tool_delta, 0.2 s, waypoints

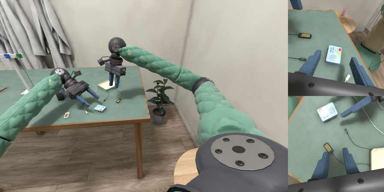R -172 351 627, -19 97 -12, -82 -10 56, 31. L -277 401 544, 78 55 -29, -35 -1 -94, 66. Camera 456, 0 56 83, 100 0 0

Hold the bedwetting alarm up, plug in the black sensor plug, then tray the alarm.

R500500500 L500500500
